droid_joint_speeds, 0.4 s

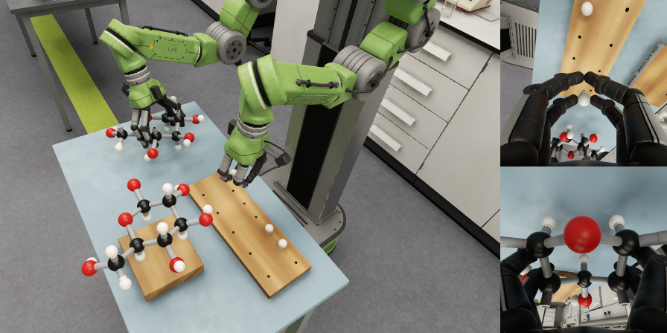R joints 1 16 3 94 100 -165 -114, 478 -107 62, -13 38 -92, -95 -32 0, 92, tips 16 -58 146, 18 50 145, -18 51 145, -18 -51 145. L joints 3 -33 85 61 128 145 -44, 446 188 139, 2 -10 -99, 97 25 0, 0, tips 18 8 145, 18 -7 144, -18 -15 146, -18 17 146. Torso joints 733. Base. Camera 781 573 716, -47 -50 -73, -78 62 8

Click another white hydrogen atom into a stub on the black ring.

[-0.08, 0.07, -0.19, 0.06, -0.42, 0.25, -0.36, 0.39, 0.000, 0.000, 0.000, 0.000, 0.000, 0.000, 0.000, 0.000, 0.000, 0.000, 0.000, 0.000, -0.73, 0.18, -0.06, 0.00, -0.07, 0.09, 0.65, 1.00, 0.000, 0.000, 0.000, 0.000, 0.000, 0.000, 0.000, 0.000, 0.000, 0.000, 0.000, 0.000, -0.001, 0.000, 0.000, 0.000]
